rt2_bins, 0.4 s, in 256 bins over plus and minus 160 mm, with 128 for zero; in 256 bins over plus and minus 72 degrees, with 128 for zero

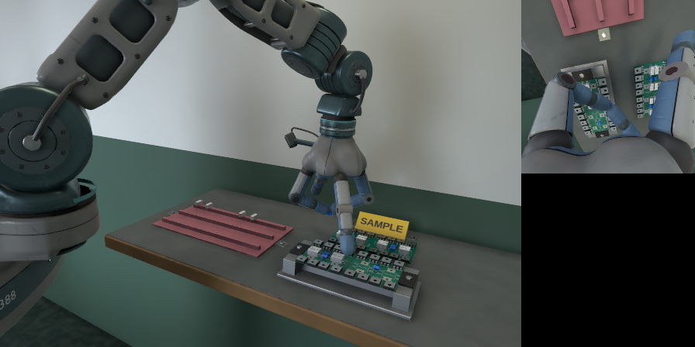R 623 191 84, 0 5 -100, 100 0 0, 1, tips 0 -10 128, 121 0 141, 0 11 127, -118 0 143. Base. Camera 455 -417 341, 6 96 -27, 100 -6 3

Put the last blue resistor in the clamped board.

0 160 70 120 128 128 85 254 128 128 128 128 128 128 128 128 128 128 128 128 128 128 128
